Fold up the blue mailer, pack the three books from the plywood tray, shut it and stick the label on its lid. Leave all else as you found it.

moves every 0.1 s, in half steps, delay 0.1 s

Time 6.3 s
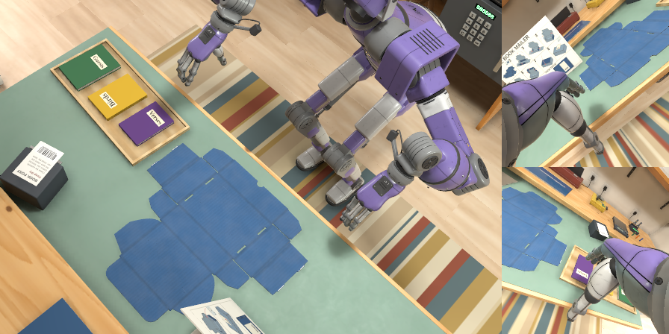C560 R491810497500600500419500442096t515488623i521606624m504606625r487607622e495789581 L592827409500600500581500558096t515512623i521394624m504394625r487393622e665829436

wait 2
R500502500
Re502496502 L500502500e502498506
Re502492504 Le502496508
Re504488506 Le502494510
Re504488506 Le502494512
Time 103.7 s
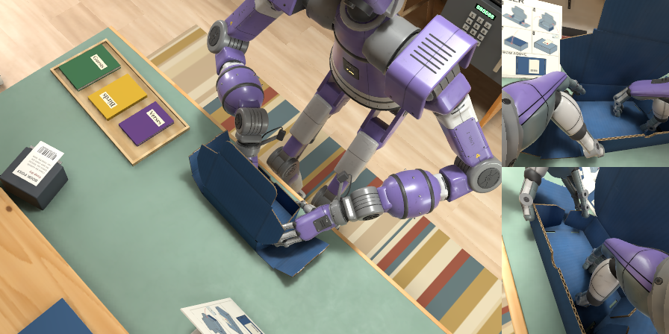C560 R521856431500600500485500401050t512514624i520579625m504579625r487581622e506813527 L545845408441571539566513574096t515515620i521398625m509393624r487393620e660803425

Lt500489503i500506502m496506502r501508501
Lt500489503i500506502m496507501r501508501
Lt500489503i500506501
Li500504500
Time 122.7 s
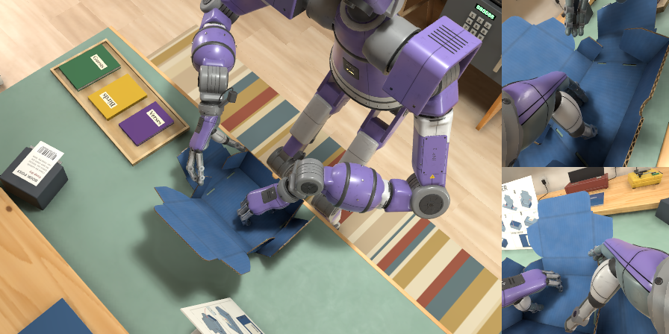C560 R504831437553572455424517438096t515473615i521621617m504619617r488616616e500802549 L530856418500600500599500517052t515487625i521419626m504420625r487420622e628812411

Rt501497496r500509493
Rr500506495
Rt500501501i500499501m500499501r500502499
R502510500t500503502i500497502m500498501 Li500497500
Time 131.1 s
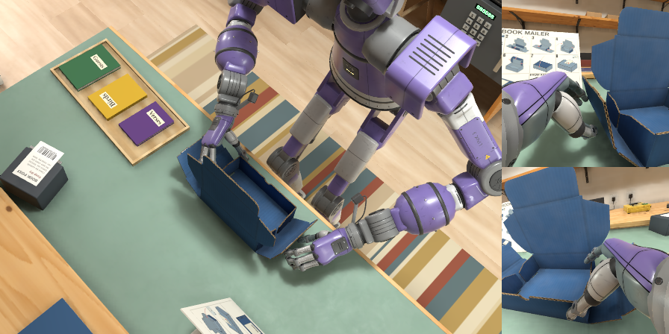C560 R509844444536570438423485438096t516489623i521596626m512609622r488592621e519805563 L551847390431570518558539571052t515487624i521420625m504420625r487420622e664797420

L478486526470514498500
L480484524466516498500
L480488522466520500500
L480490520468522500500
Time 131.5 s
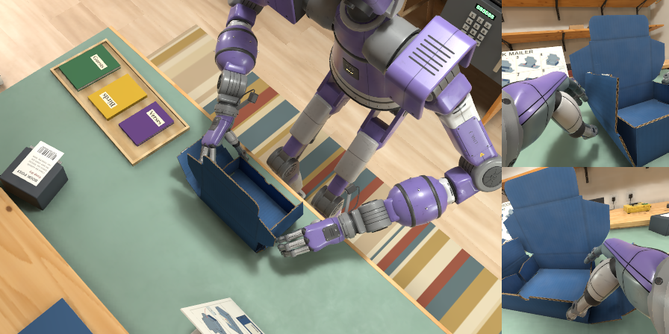C560 R509844444536570438423485438096t516489623i521596626m512609622r488592621e519805563 L547844395433573509565553555052t515487624i521419625m504420625r487420622e662801425

L480492514470526500500
L480492514472528500500
L482494514474528500500i501500500
L484496516478530500500
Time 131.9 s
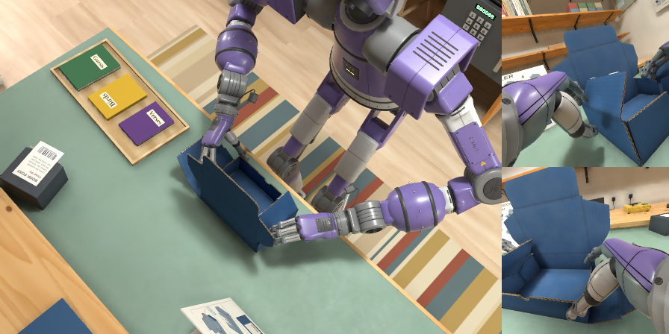C560 R509844444536570438423485438096t516489623i521596626m512609622r488592621e519805563 L543842399434575505572563529052t515487624i520420625m504420625r487420622e661797414

L486498514480534498500
L488500512480534498500
L488500512480534498500
L488500512480534498500i501502500
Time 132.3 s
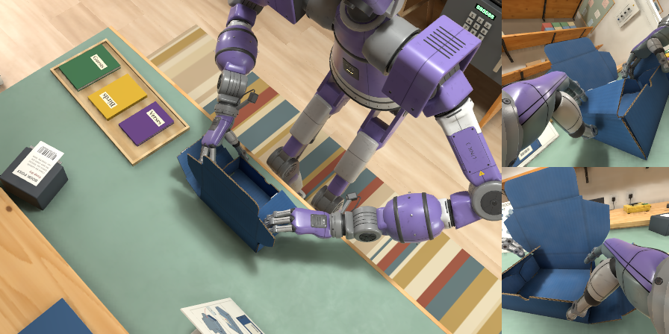C560 R509844444536570438423485438096t516489623i521596626m512609622r488592621e519805563 L540841402435575508576565501052t515487624i521419625m504420625r487420622e655787399

L490500510476532498500
L492502510472526500500i501502500
L492502510470524500500
L492502510468522502500i501502500
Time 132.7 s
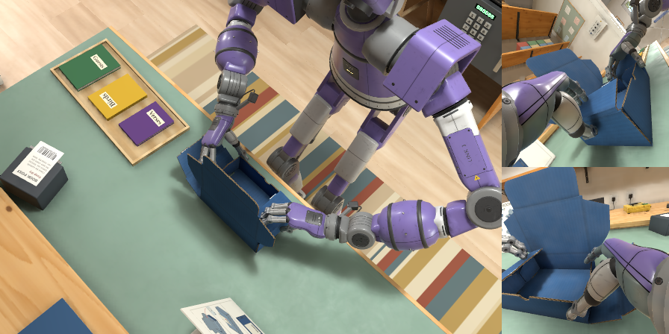C560 R509844444536570438423485438096t516489623i521596626m512609622r488592621e519805563 L539841404436577507573563474052t515487624i521419625m504420625r487420622e649781390

L494500506476518502500
L496502504488508500500t500499500
hold
Lt500498500
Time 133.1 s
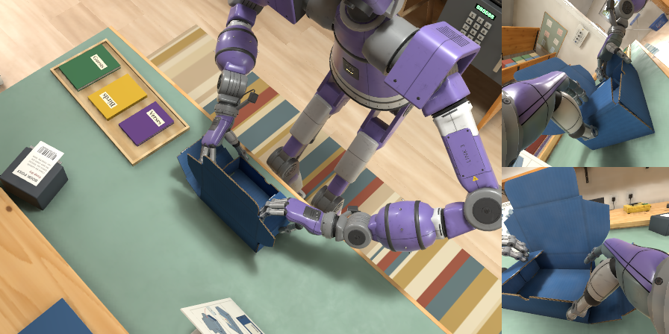C560 R509844444536570438423485438096t516489623i521596626m512609622r488592621e519805563 L538841405436577502569559458053t515488624i522420625m504420625r487420622e647779388

Li500501500
L496504500496500498500t500499500i499506500m500505500r500506500
L494508498486496496500i499511500m500511500r500511500
L492512494476494496500t501492500i499504500m500501500r500505500
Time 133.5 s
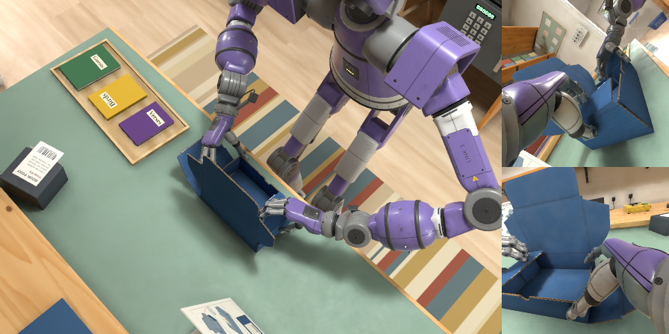C560 R509844444536570438423485438096t516489623i521596626m512609622r488592621e519805563 L538841405437577500570557456051t515488624i521421625m504422625r487423622e647779388

L492514494472492496500
L492514492472492496500
L492514494474494496500t500492499i500505499m500502500r500503500
L492514492472494496500t500494499
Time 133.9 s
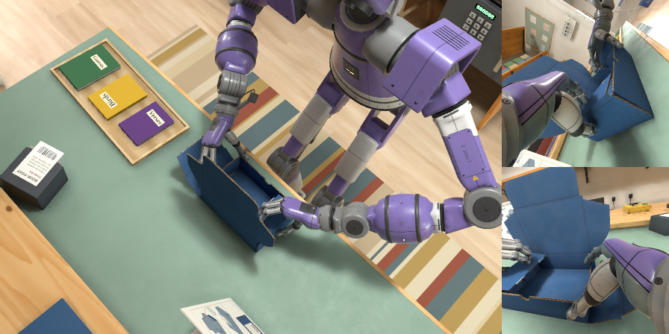C560 R509844444536570438423485438096t516489623i521596626m512609623r488592621e519805563 L537843403439577482573546450045t515483625i521423625m504422625r487426622e649783392

L494514492472494498500i500507499
L494514492472494498500t500496500m500503500r500502500
L492514490472496498500t500496500i500505500r500502500
L492512490470496498500i500505500
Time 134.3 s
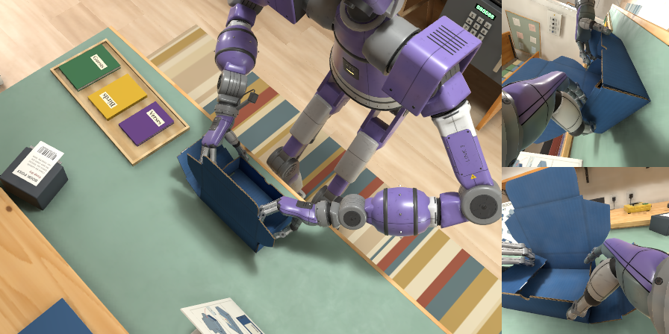C560 R509844444536570438423485438096t516489623i521596626m512609623r488592621e519805563 L536846402441572464576534445036t515478624i521427625m504427625r487430622e650790398

L490512492470496498500t500495499m500502500r500503500
L490514494470498498500t500495499m500503499
L490514494470500498500i500504499r500502500
L490512494472500500500t501495500i500505500m500502500r500502500
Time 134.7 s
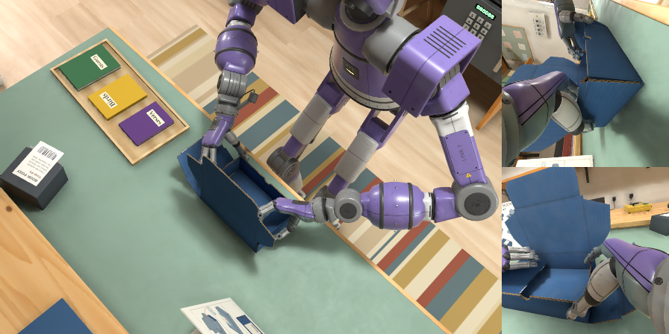C560 R509844444536570438423485438096t516489623i521596626m512609623r488592621e518805563 L534847400442563449577521440030t515475624i521430625m504430625r487433622e650797403

L490512494472500500500t501495499m500502500
L492512494476500500500t501493499i500506499m500502500
Lt501491498i500507498m500503499r500502500
Lt500491498i500507498m500503499
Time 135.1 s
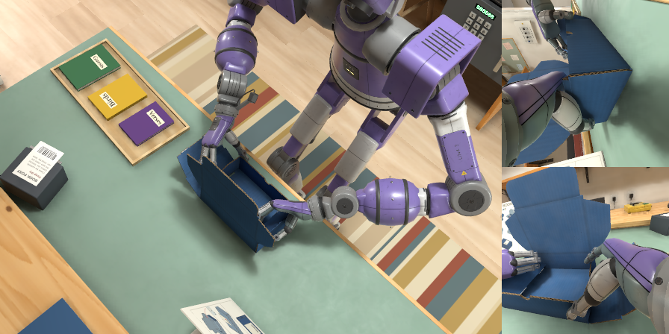C560 R509844444536570438423485438096t516489623i521596626m512609623r488592621e518805563 L533849398442553438577510436024t515472623i521432625m504432624r487435622e649802409

Lt501491498i500507499m500503500
Lt501491498i500507499r500501500
Lt502489498i500508499m500502500r500501500
L498502498504500504500t502489497i500508498m500503499r500502500
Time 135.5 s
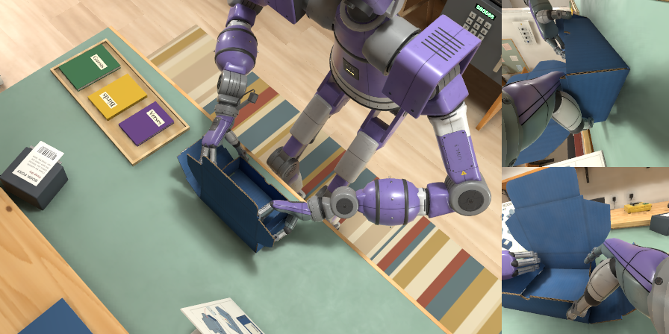C560 R509844444536570438423485438096t516489623i521596626m512609623r488592621e518805563 L533849398442553438577510437020t515470623i521434625m504435624r487436622e649802409

L500502496512500510500t502488497i500509498r500502500
L502506496516500512500m500502500r500502500
L502510496512500508500
L502514496504500502500i499511497m500502500r500502500
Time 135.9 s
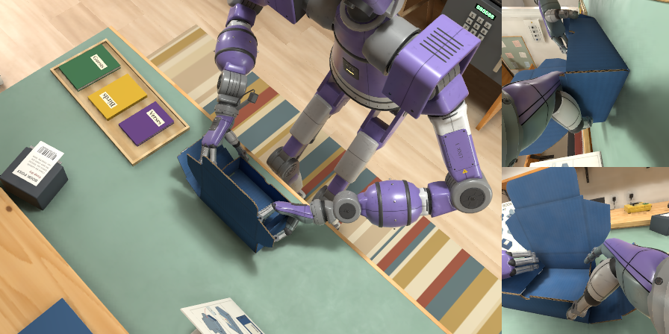C560 R509844444536570438423485438096t516489623i521596626m512609623r488592621e518805563 L533849398439553442576519438016t513467623i521434625m504437624r487439622e650803411

L500520496t504491498m500503499
L500526498496500494500
L500526498492500490500t506491498m500504499r500503499
L500528498490500486500
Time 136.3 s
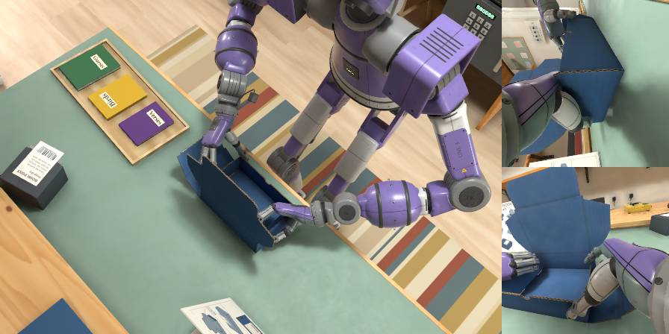C560 R509844444536570438423485438096t516489623i521596626m512610623r488592621e518805563 L533851398439553441576518437016t513467623i520436625m504437624r487439622e650804413

L500528498488500484500t504489497i500508498m501502500
L500528498484500484500
L500528498484500486500
L500526498484500488500
